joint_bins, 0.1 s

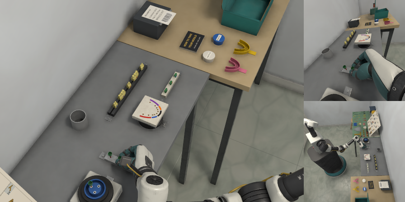R joints 40 1 70 -57 -90 135, 602 -400 40, 61 -44 -65, -58 -81 0, 2, tips 15 34 125, 16 58 126, 7 44 74, -10 41 66, -22 39 59. Torso joints 277. Base. Camera 610 202 1087, -10 -60 -79, -99 16 0

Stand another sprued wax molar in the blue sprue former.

128 128 128 128 128 128 0 128 131 127 128 126 127 128 128 127 128 128 127 129 128 127 128 128 128 128
